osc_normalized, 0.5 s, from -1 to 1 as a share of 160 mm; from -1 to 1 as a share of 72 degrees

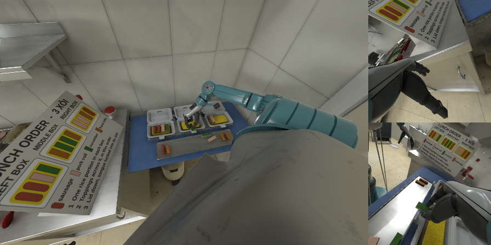R 345 -404 92, -21 15 -97, 58 82 0, 4, tips 15 33 124, 16 59 125, 7 45 63. L 280 237 41, 0 0 -100, -100 0 0, 96, tips 15 12 123, 21 -106 124, 4 -106 125. Base. Head -48 49. Camera 86 -57 627, 44 -48 -76, -74 -67 0

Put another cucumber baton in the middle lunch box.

[0.262, -0.181, -0.201, 0.009, -0.001, -0.004, 1.00, 0.002, -0.008, -0.003, 0.000, 0.000, 0.000, 0.000, -0.001, 0.006, 0.000, 0.000, 0.000, 0.000, 0.000, 0.000, -1.00, 0.000, 0.000, 0.000, 0.000, 0.000, 0.000, 0.000, 0.000, 0.000, 0.000, 0.000, 0.000, 0.000, 0.000]
